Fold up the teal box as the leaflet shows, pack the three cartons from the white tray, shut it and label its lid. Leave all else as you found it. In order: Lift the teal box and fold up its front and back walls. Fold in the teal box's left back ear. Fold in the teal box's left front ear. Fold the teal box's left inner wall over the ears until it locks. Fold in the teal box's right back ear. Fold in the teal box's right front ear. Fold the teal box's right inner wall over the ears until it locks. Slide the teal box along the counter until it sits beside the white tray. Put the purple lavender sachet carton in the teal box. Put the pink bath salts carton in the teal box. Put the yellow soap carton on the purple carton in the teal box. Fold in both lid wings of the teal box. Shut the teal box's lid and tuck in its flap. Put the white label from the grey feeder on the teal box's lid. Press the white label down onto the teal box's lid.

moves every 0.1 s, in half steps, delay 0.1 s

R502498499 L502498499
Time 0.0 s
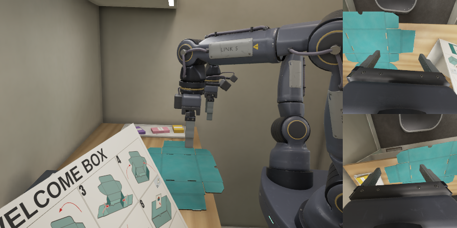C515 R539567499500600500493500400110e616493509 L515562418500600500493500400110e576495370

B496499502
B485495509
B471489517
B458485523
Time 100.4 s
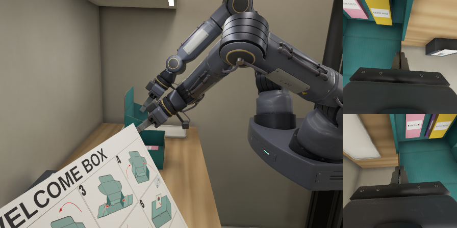C515 R472566506440580503496500400002e559461499 L471573457421562498502500400002e538496395

R523514502500504529500 L515510502500496529500
R528516502502500535500e475508593 L516512499499500534500e482538509
R526518503502500535500 L516512499499500534500
R525518501500500535500 L516514499502500535500
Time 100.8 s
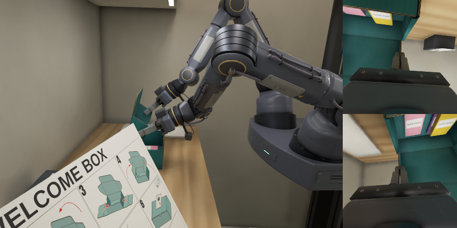C515 R476569506422562504494499400003e555462515 L474575458408540497504501400002e535504398

R523520500500500535500 L516514497502498535500
R520522498500500535500 L514516498502498535500
R518520499501500531500 L512514499501500533500
R515512500500500521500 L511508501500500521500
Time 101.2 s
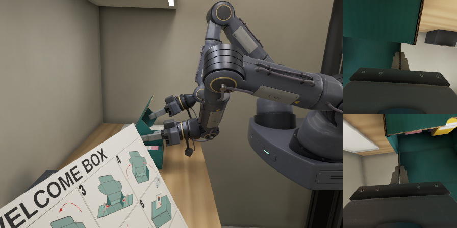C515 R481573506408540504495497400002e544473515 L477579458401515497503503400002e531515404

L506502500500500508500
R504502499
L502500499
hold
hold
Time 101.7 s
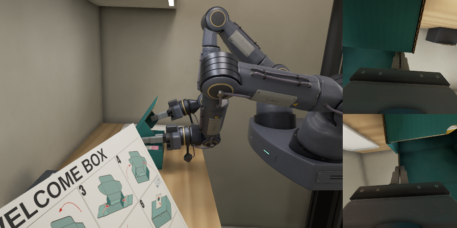C515 R481574506407537504495497400002e542475515 L477579458401511497503503400002e531516405

hold
hold
hold
hold
L502498501
hold
hold
R502500499500500500520
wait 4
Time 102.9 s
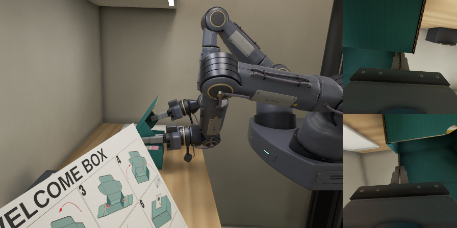C515 R481574506407537504495497400016e541475515 L477579458401512497503503400002e531516405

hold
hold
hold
R518490499
R548476499501498498500
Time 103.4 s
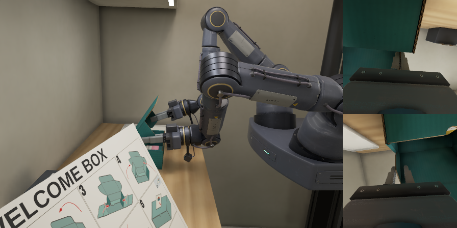C515 R483574506407537504495497400022e542475515 L477579458401512497503503400002e531516405

R558466498504494493500
R545462497506490484500
R525462499508486477500
R515460500511484472500 L502500499
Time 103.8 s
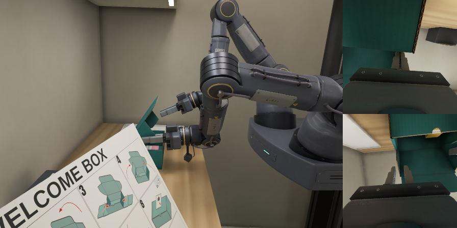C515 R492566505412547499502502400022e556462520 L477579458401512497503503400002e531516405

R513460500512482471500
R513458500512482469500
R515460502510482470500
R515460502510482470500
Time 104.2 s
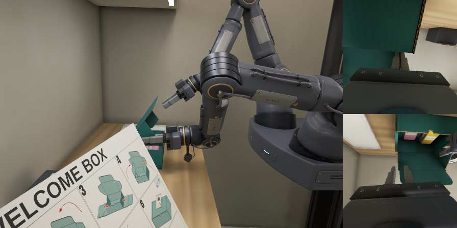C515 R494557506425565493517508402022e576452526 L477579458401512497503503400002e531516405

R514464498510482470500
R510464493509482472500
R507466494508482477540
R503468495510480478540
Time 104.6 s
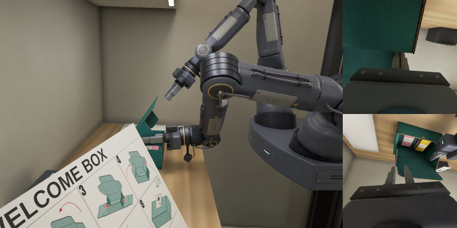C515 R496550505441580488532510406022e587448515 L477579458401511497503503400002e531516405

R500472494513478480540
R493476490514474483540e489502470
R488480487512470484540e479506479
R485484484511468486538e471508488
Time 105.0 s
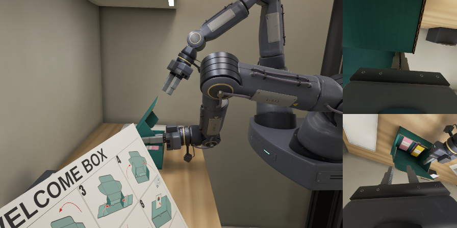C515 R495544503455588486551513415052e586448509 L477579458401511497503503400002e531516405

R484486482511468488500e470510490
R482484482511468488500e468510489
R482484482511468488500e463512486
R480488481509468489500e461514486
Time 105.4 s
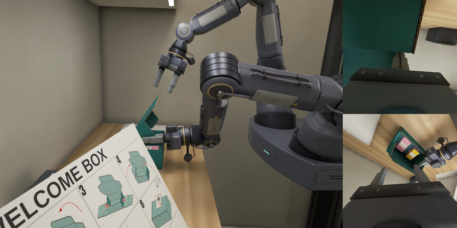C515 R490541499467593484572513432076e579450506 L477579458401511497503503400002e531516405

R479494477507468490500e456518486
R478498475507466490500
R476500474507466490500
R475502472506466492500
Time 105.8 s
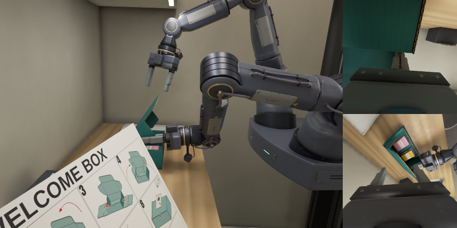C515 R485541494480596483588510453076e570454503 L477579458401511497503503400002e531516405

R475502472506466492500
R475502472506466492500
R475504472506466492500
R475504472506466492500
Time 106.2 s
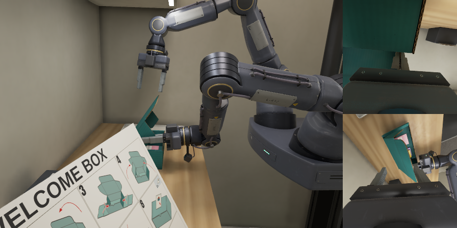C515 R479542488491598484597506478076e560460500 L477579458401511497503503400002e531516405

R475506472506468492500
R481516478504474493500
R489530484503480495500
R500544494501490498500e481522485
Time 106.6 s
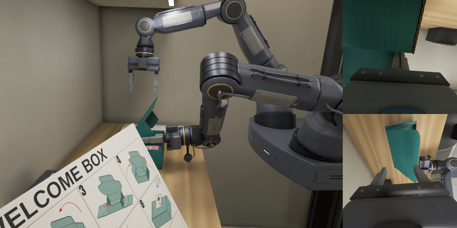C515 R474546483500599486600500498076e551468497 L477579458401511497503503400002e531516405

R512550497
R525550499501500498500
R534550501500500492500
R532556501499500484500
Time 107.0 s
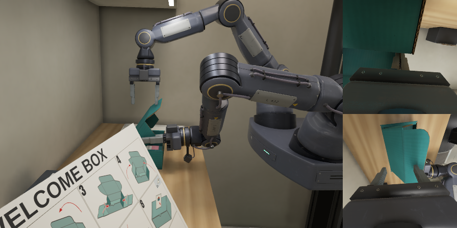C515 R479556483503599486600497500075e550469496 L477579458401510498503503400002e530517406

R527560500500502477500
R515562500500502473500
R502560501500500471500 L499496498501498498500
R490550501500500471500
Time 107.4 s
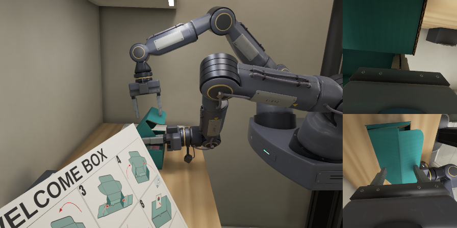C515 R481568483523596486597477499076e540480495 L477580458401511498503503400002e531517405

R486538502501500475500
R490522501500500485500
hold
hold
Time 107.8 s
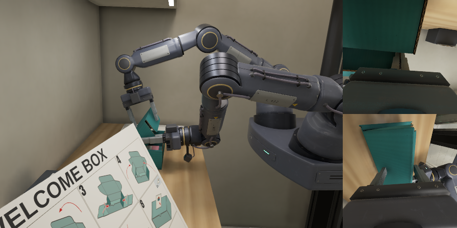C515 R479573483535593486594465499076e532492496 L477580458401512497503503400002e531516405

hold
R502504501 L502496501501500502518
hold
hold
hold
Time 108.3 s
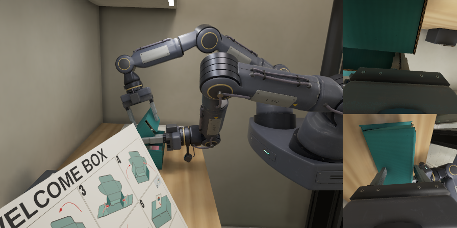C515 R479573483535593486594465499077e532492496 L477579458401512497503503400006e531516405

hold
hold
hold
L529496500499500498500e500502494
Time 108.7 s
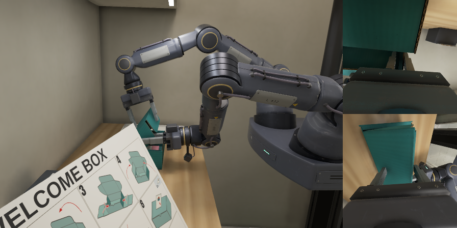C515 R479573483534593486594465499077e532492496 L477579458401511497503504400020e531517405

L573490500499502498500
R506510500500502508500 L595486497500502492500
R511524501500504523500 L594486493499502482500
R515532500501502533500e541442482 L573488470498500473500
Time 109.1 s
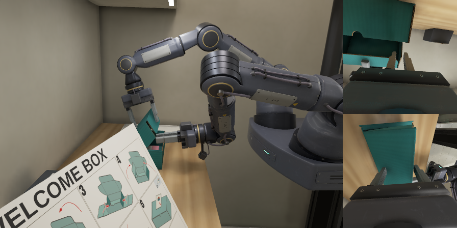C515 R479575483527595486596473498077e535487495 L495577457402519499502503400020e531514404

R516534499502502535500 L543490440501500468500e526450419
R515532500501502533500 L528500423509498474500e532464401
R516532499501500531511 L528514423520498490500
R521528500502500520500 L528526440528496504500
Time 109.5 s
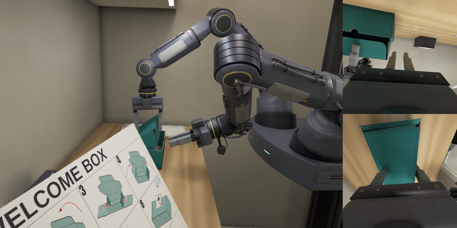C515 R482581483500599486600500498077e544476493 L503577443406535500503510401020e537507386

R525522501501500502500 L526530455531496514510
R525518501499500484500 L523530466532496518500
R519516501498500471500 L523530470532496518500
R513516500500500471500 L521528465531496514500
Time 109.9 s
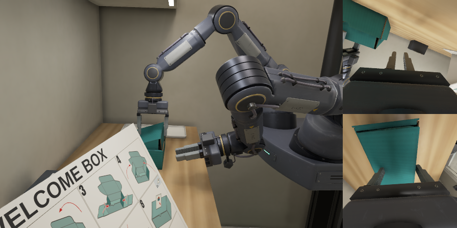C515 R485584483505599486600494498088e543477493 L508584434403524505504534406020e538521377

R509520502500500479500 L521526456532498511500
R507518502499500488500 L517524445535502506500
L515522437535504500500
R506492505499502498500 L511518432534506496500
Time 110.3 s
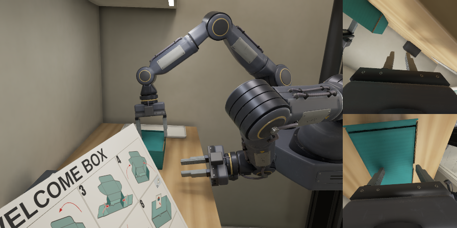C515 R485586483513598486599487499088e540481493 L511590422402517510502558418030e545527364

R501462510501502504493 L508516429533510492500
R494436521500500508500 L503510426532512489500
R492430531501500510500e527462515 L498504428531510485500
R490438551500500508493e523470520 L483498434531504485500
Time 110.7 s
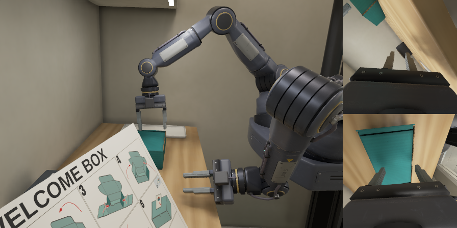C515 R484575487508599486600492498081e545474496 L512592406405521522502576435030e559515350

R485446563500500508493 L467490445531498485500
R482454574500500508493 L451480460529492485500
R483460578500500506493 L440472474529488485500
R482466582499500504493 L430468483527482484500
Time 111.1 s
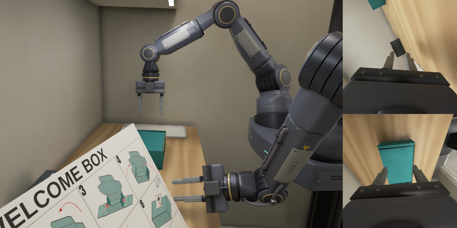C515 R480565502502599486600498498067e548469504 L501589397406526523514588454030e565504349

R480470583499500504493 L426466490525480484500
R485478563501500504493 L422462498525478486500
R495490526501500502493 L421462502523476487500
R501496504500500500493 L420460505521474486500
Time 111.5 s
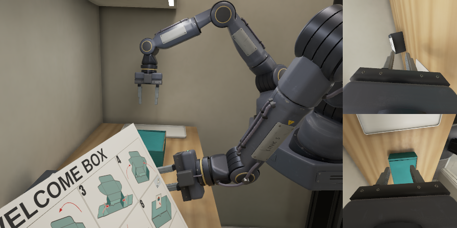C515 R477560514500599486600500498053e548469511 L484582395407533513529592475030e563495355

R504498499500500500493 L417458508521474486500
R502500501500500500493 L418458511521474486500
R502500501500500500493 L419458515519474486500
R502500501500500500493 L444470514514482492500
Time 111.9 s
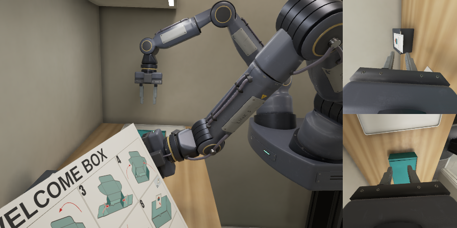C515 R477560514500599486600500498039e548469511 L465573397409542501542591497030e558487366

R502498499500500500493 L475484507507492496500
R504498499500500500493 L496496499
R504498499500500500493
R502498501500500500492
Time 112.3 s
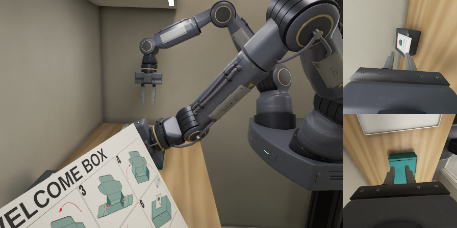C515 R477560514500599486600500498025e548469511 L462571398410544499544590501030e557486369

hold
hold
R502500499 L498512499498498509500
L491530498500498521500
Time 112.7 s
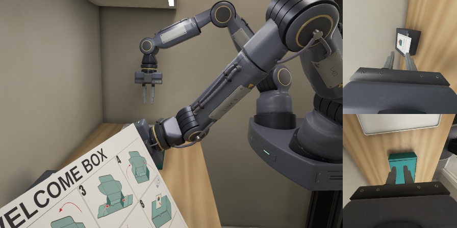C515 R477560514500599486600500498020e548469511 L461572398409542499542591501030e556488368

L485544500500500529500
L485544500499500532500
L486540502500500529500
L486534502500500527500
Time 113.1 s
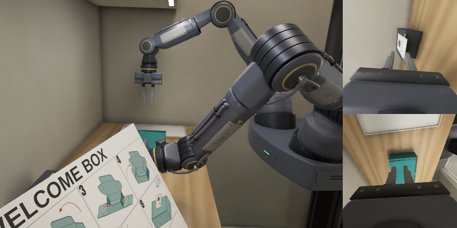C515 R477560514500599486600500498020e548469511 L458582398402522499522598501030e549508363

R502498501 L479528500500500521500
L473516500499500511500
L467508501499500504500
L465504502501500502500
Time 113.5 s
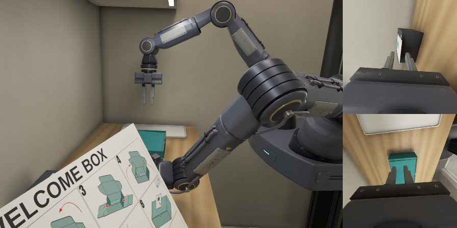C515 R477560514500599486600500498020e548469511 L452586398401512498512599500030e545519364

L475500499501500502500
L492500500
hold
L502498499500500500470
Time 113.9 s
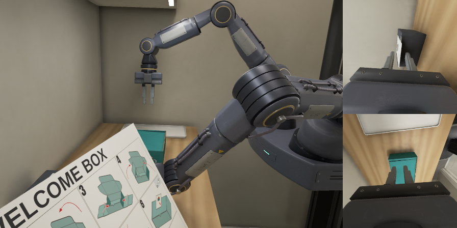C515 R477560514500599486600500498020e548469511 L448587398401511499511599501030e544520366

hold
hold
hold
hold
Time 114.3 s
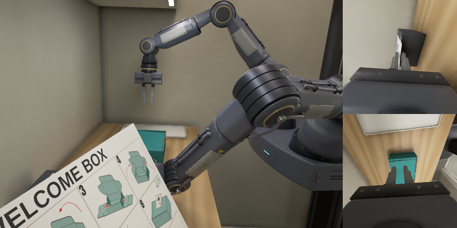C515 R477560514500599486600500498020e548469511 L448586398401510499510600500000e545520366

L502504501
hold
hold
L528466502
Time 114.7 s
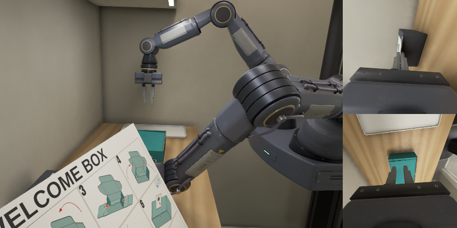C515 R477560514500599486600500498020e548469511 L448586398400510498510600500000e544520366

L552428506
L557412523500504492500
L544424545500508485500
L533442572500512477500
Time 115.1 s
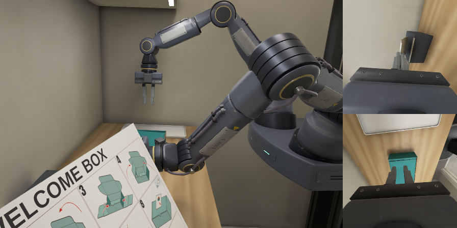C515 R477560514500599486600500498020e548469511 L458570403401516501516599500000e551502364

L527456594499514469500
L524468603499514467500
L524474603497512470500
L527478600496506472500
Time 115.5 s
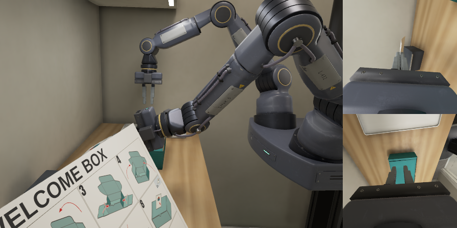C515 R477560514500599486600500498020e548469511 L463563424408538510538592496000e553485376

L532478601497498474500
L535482600496488480500
L540488595494482487500
L545496591492478494500
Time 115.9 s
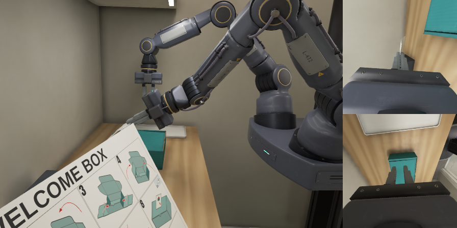C515 R477560514500599486600500498020e548469511 L471559446414551503551586497000e552474398

L549506588494478502500
L547516588497486511500
L547524590500494521500
L544528587502502527500
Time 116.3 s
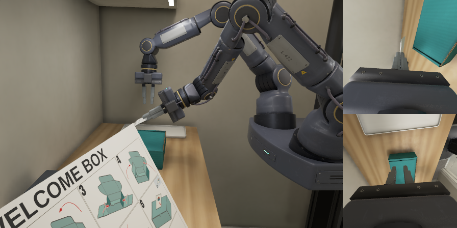C515 R477560514500599486600500498020e548469511 L480563466411545492545589500000e547479419

L545534589504508528500
L541536582505510530500
L538534574505512530500
L526522547504508520500
